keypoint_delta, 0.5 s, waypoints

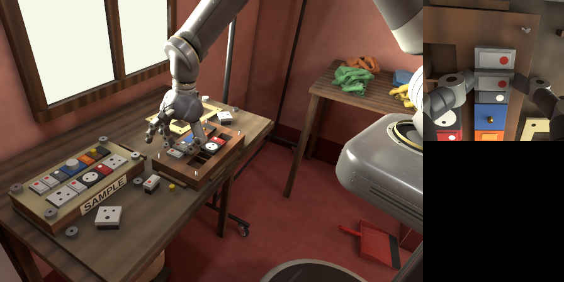R -57 483 674, -4 100 1, -86 -4 51, 40, tips 0 -33 175, 30 94 176, 0 30 178, -30 95 176. Camera 566, 4 57 82, 100 -7 0

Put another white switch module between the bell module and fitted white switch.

R500501500503500498496499502t500497500i500500500m500502500r500501500
